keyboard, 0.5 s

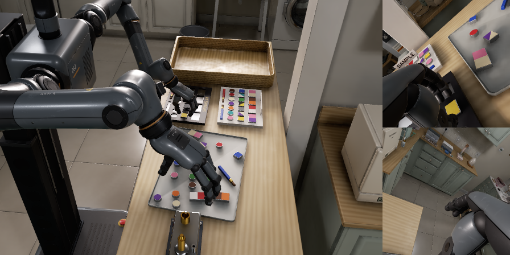R 6 583 541, 0 100 0, 91 0 -41, 96, tips 17 -13 122, 29 106 123, 6 107 125, -18 107 121. L -8 993 1318, -1 100 0, -99 -1 15, 32, tips 17 -23 123, 26 -72 125, 6 -71 125, -13 -42 58. Base. Camera 1033, 1 63 77, 100 -2 0

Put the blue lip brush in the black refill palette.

L> r3 s1 x1 thumb 0 0 1 index 0 2 0 middle 0 3 0 ring 0 0 6
